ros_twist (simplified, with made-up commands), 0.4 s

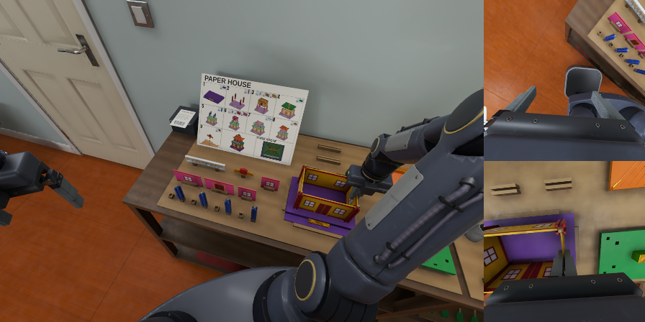R 283 -477 105, 0 0 -100, -55 -83 0, 2. L 324 277 362, 0 0 -100, 0 -100 0, 110. Base. Camera 44 -22 726, 60 -18 -78, -29 -96 0

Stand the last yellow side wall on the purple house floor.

right_twist: {linear: {x: 0.001, y: 0.000, z: -0.002}, angular: {x: 0.00, y: 0.00, z: 0.00}}
right_gripper: {position: 0.040}
left_twist: {linear: {x: -0.001, y: 0.001, z: 0.000}, angular: {x: 0.00, y: 0.00, z: 0.00}}
left_gripper: {position: 0.110}
cmd_vel: {linear: {x: 0.000, y: 0.000}, angular: {z: 0.000}}
